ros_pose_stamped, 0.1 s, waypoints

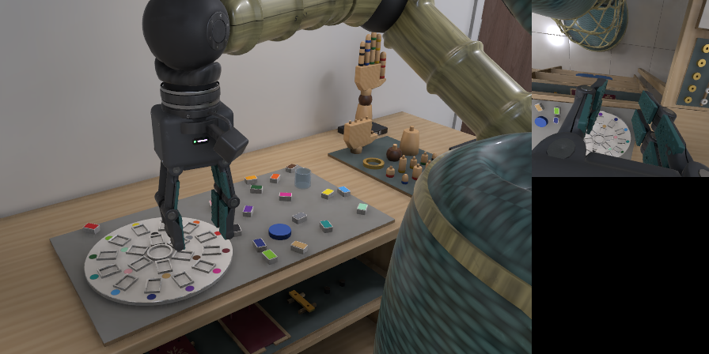R 318 273 266, 0 1 -100, 9 100 1, 48. Camera -166 452 578, 78 -44 -44, -49 -87 0
pose: {position: {x: 0.3182, y: 0.2734, z: 0.2657}, orientation: {x: 0.044, y: 0.999, z: 0.006, w: 0.001}}
gripper: {position: 0.0480}

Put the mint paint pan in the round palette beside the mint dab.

pose: {position: {x: 0.3327, y: 0.2483, z: 0.2619}, orientation: {x: 0.061, y: 0.998, z: 0.003, w: -0.001}}
gripper: {position: 0.0337}
